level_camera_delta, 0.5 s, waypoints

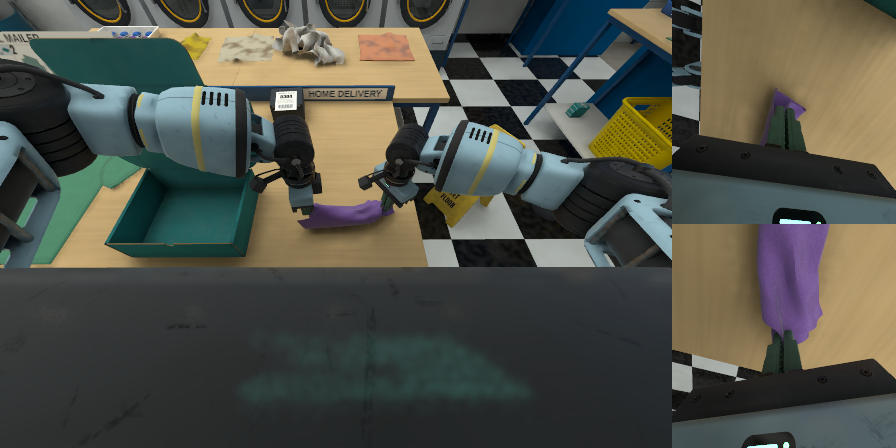R 142 525 362, -1 100 1, -55 -1 83, 3. L -77 477 318, -1 100 0, -13 -1 99, 2. Base. Head 0 60. Camera 560, 0 87 50, 100 0 0

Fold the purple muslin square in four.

R500500500500499500501 L501484560500507500498 B500500500
